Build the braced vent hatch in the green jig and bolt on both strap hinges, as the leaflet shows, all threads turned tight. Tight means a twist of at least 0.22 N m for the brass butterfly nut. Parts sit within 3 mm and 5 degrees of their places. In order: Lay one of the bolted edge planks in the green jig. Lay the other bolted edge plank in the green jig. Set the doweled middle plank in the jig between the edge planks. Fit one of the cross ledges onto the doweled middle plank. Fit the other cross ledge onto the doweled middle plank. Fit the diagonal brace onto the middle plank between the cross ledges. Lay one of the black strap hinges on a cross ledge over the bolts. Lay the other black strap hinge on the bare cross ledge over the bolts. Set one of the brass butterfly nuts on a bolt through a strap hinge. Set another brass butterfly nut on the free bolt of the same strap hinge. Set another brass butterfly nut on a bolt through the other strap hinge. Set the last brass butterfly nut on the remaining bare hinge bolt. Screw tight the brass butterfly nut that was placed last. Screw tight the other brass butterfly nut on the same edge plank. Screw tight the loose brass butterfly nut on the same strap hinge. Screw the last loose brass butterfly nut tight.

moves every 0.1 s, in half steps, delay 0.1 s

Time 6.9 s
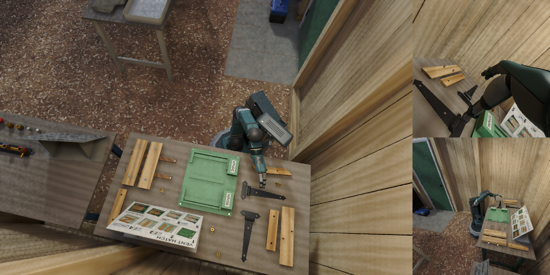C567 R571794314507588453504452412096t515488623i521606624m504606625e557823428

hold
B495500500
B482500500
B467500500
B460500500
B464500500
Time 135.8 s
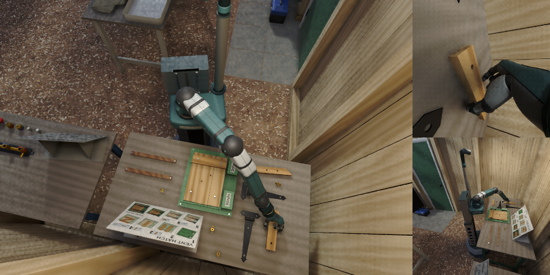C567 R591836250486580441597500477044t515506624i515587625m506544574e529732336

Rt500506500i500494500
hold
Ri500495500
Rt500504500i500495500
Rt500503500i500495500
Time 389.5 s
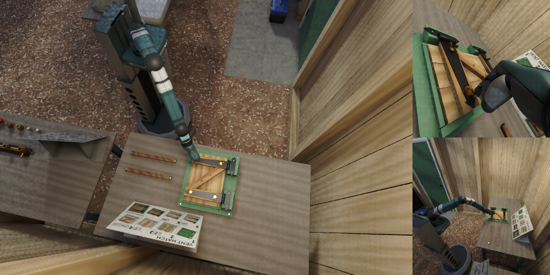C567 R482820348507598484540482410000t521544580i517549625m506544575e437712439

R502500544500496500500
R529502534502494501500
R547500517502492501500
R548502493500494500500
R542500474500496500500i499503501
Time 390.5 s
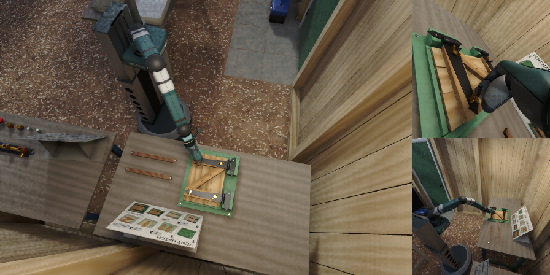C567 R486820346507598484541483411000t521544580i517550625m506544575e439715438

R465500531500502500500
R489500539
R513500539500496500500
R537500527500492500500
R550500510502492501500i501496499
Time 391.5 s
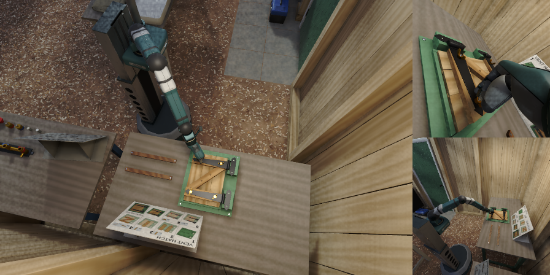C567 R490820347508598484543483412000t521544580i518545624m506544575e440716439

R452500497500506500500i499503501
R459500519
R471500536500502500500
R499502542500498500500
R524500535500494500500
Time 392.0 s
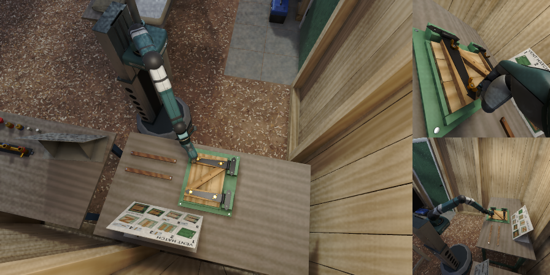C567 R481820351507598484540482410000t521544580i517551626m506544575e437711439

R543500519500492500500i500496499
R552500501500492500500i500496499
R543502479i500497499
R524500461
R498500462500502500500
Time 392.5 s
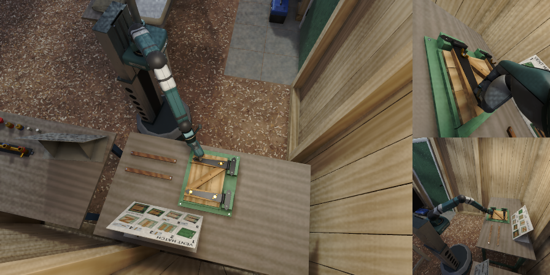C567 R491821350508598484545482412000t521544580i518544623m506544575e441714440

R477500473500506500500i499503501
R471500489i499503501
R474500498500504500500i499503501
R483500503
hold
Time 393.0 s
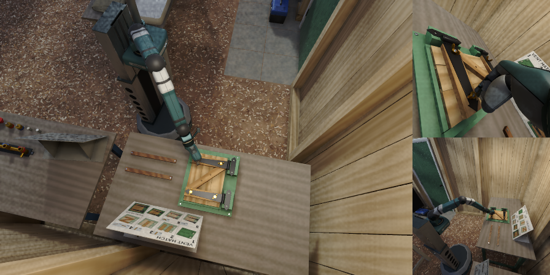C567 R486821347507598484542483411000t521544580i517549625m506544575e439715439

hold
hold
R494500501i500499500
R492500501i500498499
R489500502500502500500
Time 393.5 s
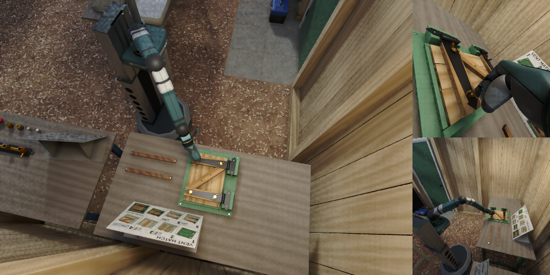C567 R485821347507598484542483411000t521544580i517550625m506544575e439714438

R488500506
R488500509i501496499
R490500510
R492500511i501494498
R496500512i500496499
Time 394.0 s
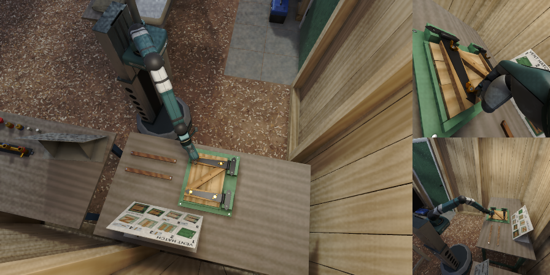C567 R483821349507598484541482410000t521544580i517550625m506544575e438712439

R498500513i500496499
R499500514
R504500515i501495498
R507500515500498500500
R508500513
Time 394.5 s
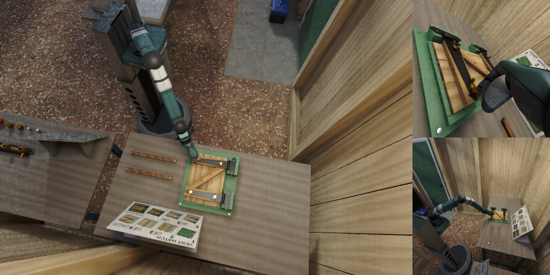C567 R483821351507598484541482411000t521544580i517550625m506544575e438710439

R512500511500498500500i501494498
R514500511i500497499
R517500510500498500500i500497499
R518500506500498500500i500497499
R515500503500498500500i500499500
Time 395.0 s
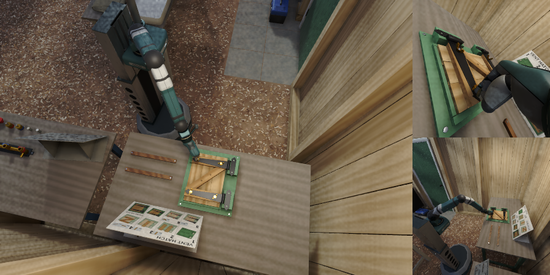C567 R485821353508598484542482411000t521544580i517546624m506544575e439710440

R515500503
R516500502500498500500
R517500500
R517502497500498500500
R512500494500498500500
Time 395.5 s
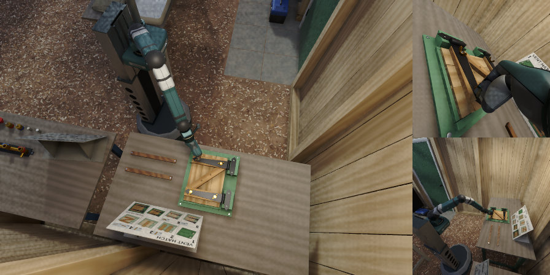C567 R488821353508598484544482412000t521544580i518544623m506544575e440711440

R510500493
R510500490i499503501
R508500489
R505500486
R503498485
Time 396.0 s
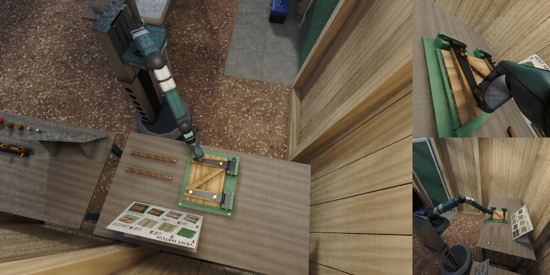C567 R490821352508598485544483412000t521543580i518542622m506544575e441713440

R501498486i499505502
R499498484i499507502
R495498484500502500500i498509503
R492498484i498510504
R502500501500500500500i498511504
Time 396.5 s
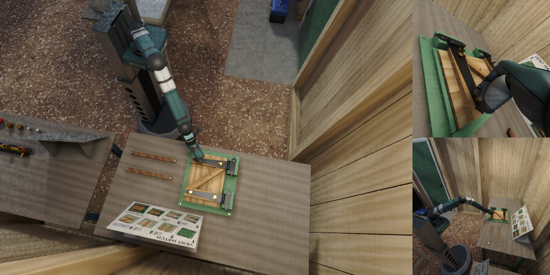C567 R490821349508599485544483412000t521543581i519540622m506544575e441715439

Ri498512504
R501500498i497513504
Ri497513504
hold
Ri497514504
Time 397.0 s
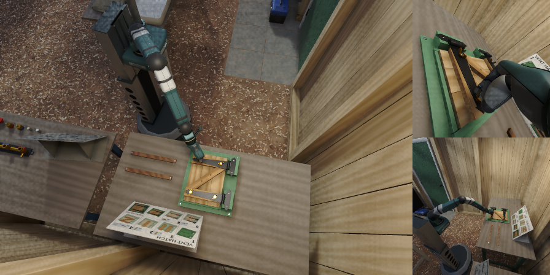C567 R490821350508599485544483412000t521544580i518544623m506544575e441714440

R498500496i497513504
R500502500
R502502501
hold
Ri498511503
R498500493
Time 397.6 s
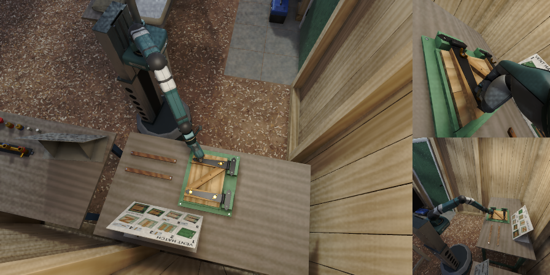C567 R491821351508599485544483412000t521544580i517549625m506544575e441714440

R496500489
hold
R496498489i498510503
R496498489
R496500489
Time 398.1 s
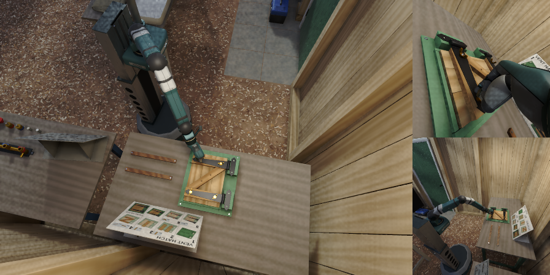C567 R491821350508599485544483412000t521544580i517547624m506544575e441715440

R496500489i498511503
hold
R494500488
Ri497513504
hold
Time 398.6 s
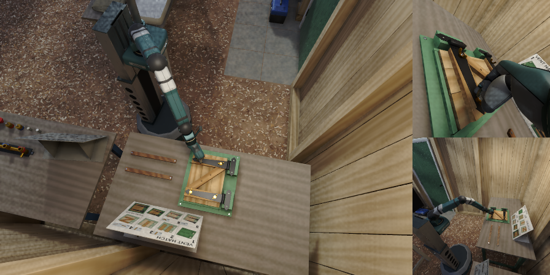C567 R491821350508599485544483412000t521544580i518545623m506544575e441715439

R493498490i497512503
Ri498511503
hold
R493500490i497513504
hold
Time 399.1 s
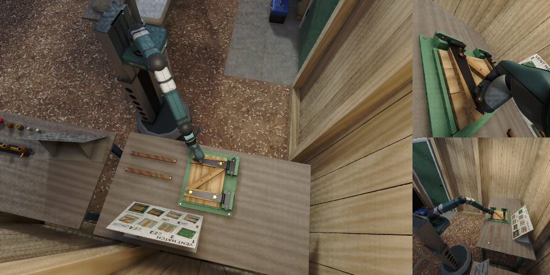C567 R491821349507599485544483412000t521544580i518544623m506544575e441715439

Ri497512504
hold
Ri498511504
Ri498510503
Ri498508503
Ri498508503
hold
R492498491i498507502
R492498491
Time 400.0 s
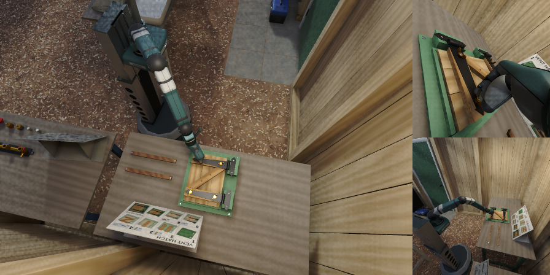C567 R491821349507599485544483412000t521544580i518543622m506544575e441716439

R491498488
R491498488498502499500
R490500490i498509504
R490500490i498508504
hold
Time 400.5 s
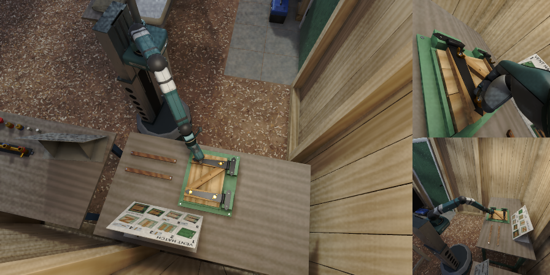C567 R490821348508598484544483412000t521544580i519540621m506544575e441716439

Ri498508503
hold
Ri498510504
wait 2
R493500490
Ri498511504
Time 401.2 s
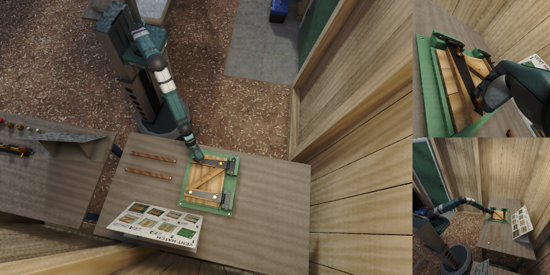C567 R490821348508598484544483412000t521544580i519539621m506544575e441716439

R491500488
Ri497513505
R491498488i497514506
Ri497515506
R492500487
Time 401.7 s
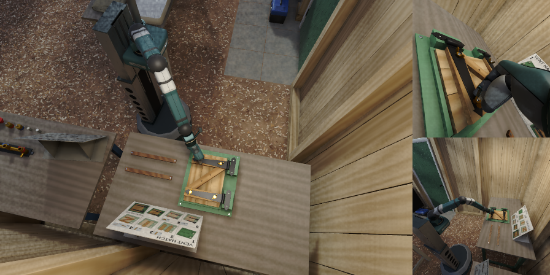C567 R490821348507598484544483412000t521544580i519538620m506544575e441717439

Ri497515506
R493498490i496517506
Ri496517507
Ri496517507
Ri496518507
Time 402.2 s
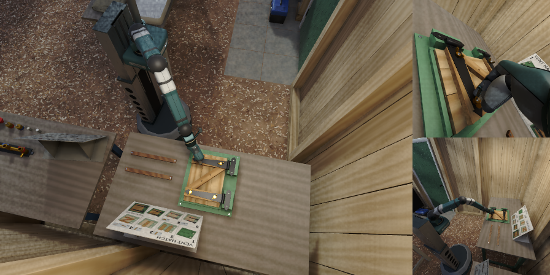C567 R490821347507598484544483412000t521544580i519537619m506544575e440717439

Ri497516506
Ri496518506
Ri496520506
R493498490i496522506
R490498493i495523506
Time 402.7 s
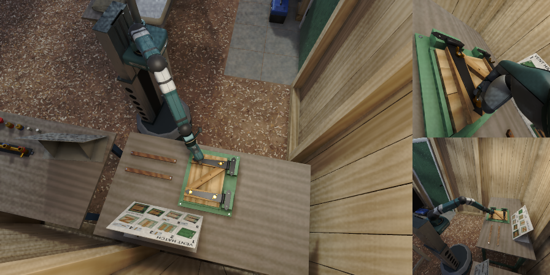C567 R490821348507599485543483412000t521543581i519540621m506544575e440717439

R490498497i495523506
R487498501i496523505
R487496501i496522505
R487480498i496519504
R484462501500502500500i496518503
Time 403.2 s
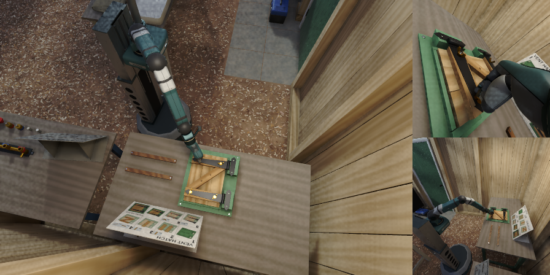C567 R489821350507599485544483412000t521544580i517549625m506544575e440714439

R475444521
R464436548i496514502
R462440582i500496499
R459440599i501491498
R456442604i502490498
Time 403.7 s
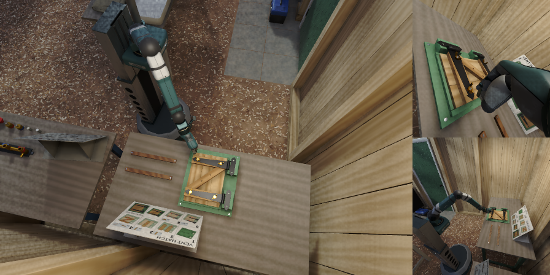C567 R480805365508598484543482411000t521544580i516553626m506544575e435690449

R452446599
R458454588
R464460575
R470468560
R477474548
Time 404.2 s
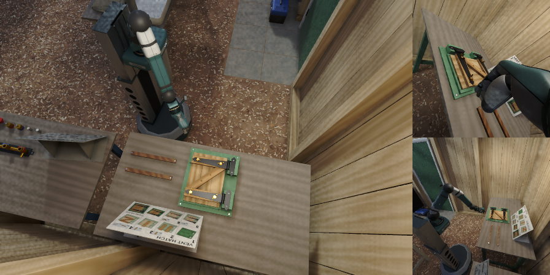C567 R469793386508598484543482411000t521544580i518548625m506544575e429674461

R483482537
R487486525
R492492514
hold
hold
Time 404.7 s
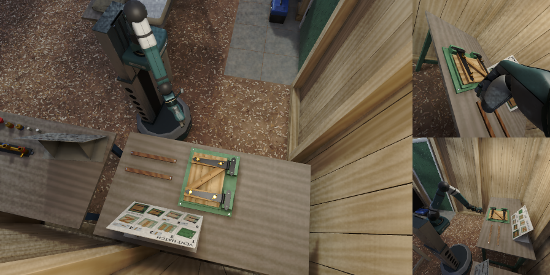C567 R465789393507598484543482411000t521544580i518548625m506544575e426668468

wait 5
Rt500501502i499503501
Rt499498518i499517504m500501511
Rt497481538i500532504m499510532
Rt495458540i502548499m498539546
Rt496448524i504537497m499559537
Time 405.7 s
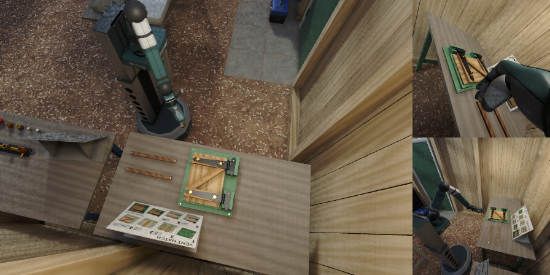C567 R465789393507598484543483411000t520541600i516564628m506544588e426668468

Rt498463507i504528495m499544519
Rt499481498m500525502
Rt499493498m500511499
hold
hold
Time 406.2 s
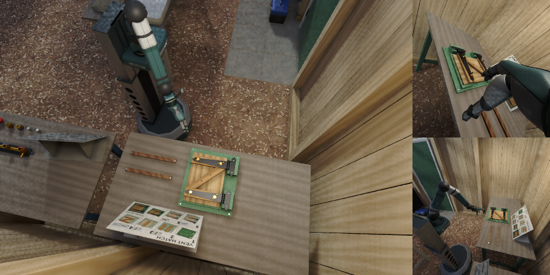C567 R465789393507598484543483411096t515490623i521605624m504602625e426668468

Rt500499500
hold
hold
hold
hold
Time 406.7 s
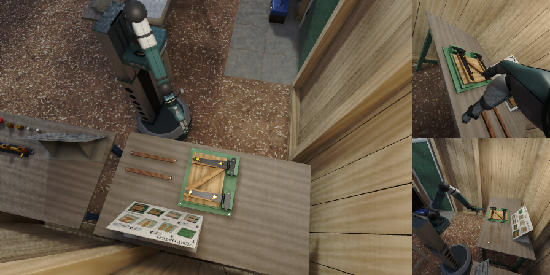C567 R465789393507598484543483411096t515488623i521606624m504606625e426668468

hold
hold
hold
hold
hold
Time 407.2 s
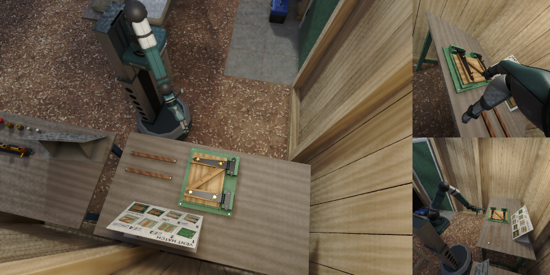C567 R466789393507598484543483411096t515488623i521606624m504606625e426668468

done
